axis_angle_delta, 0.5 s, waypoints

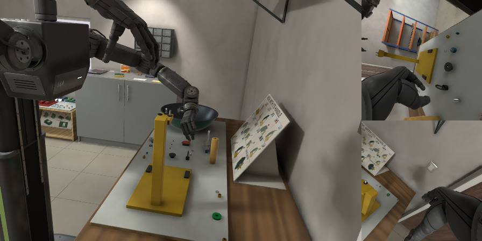R 432 -307 465, 0 0 -100, 100 0 0, 81, tips 13 -10 103, 18 89 104, 3 90 105, -11 90 102, -24 88 86. L 530 203 100, 42 -29 -86, 38 92 -12, 7, tips 12 -25 105, 13 -53 105, 6 -36 62, -9 -33 56, -18 -33 50. Base. Camera 609 -833 538, -12 94 -33, 99 15 8

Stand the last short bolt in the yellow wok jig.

right position: 0.0 0.0 0.0; rotation: -0.82 0.57 -0.04 0.1
left position: 0.3 2.3 -4.9; rotation: 0.73 -0.18 -0.66 0.6; gripper: 0.6; thumb: 0.0 -0.1 0.0; index: 0.0 0.0 0.0; middle: 0.0 0.0 -0.1; ring: 0.0 0.0 0.0; little: 0.0 0.0 0.0
base: 0.0 0.0 0.0
